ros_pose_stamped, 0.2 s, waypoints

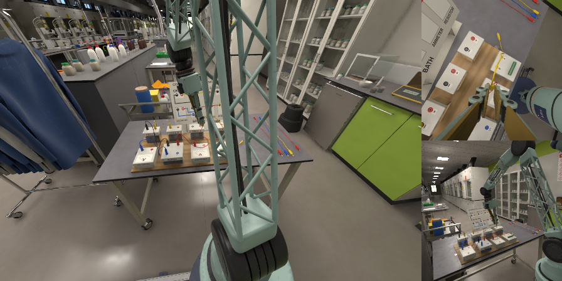R 487 -373 238, -23 -8 -97, -88 45 17, 12. Base. Camera 31 141 645, 46 -62 -63, -80 -60 0
pose: {position: {x: 0.4866, y: -0.3727, z: 0.2379}, orientation: {x: 0.523, y: -0.843, z: -0.027, w: 0.120}}
gripper: {position: 0.0124}
base: {forward: 0.0000, left: 0.0000, turn_left: 0.000}

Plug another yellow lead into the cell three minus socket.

pose: {position: {x: 0.5443, y: -0.3928, z: 0.2142}, orientation: {x: 0.466, y: -0.868, z: 0.036, w: 0.171}}
gripper: {position: 0.0000}
base: {forward: 0.0002, left: 0.0001, turn_left: 0.000}
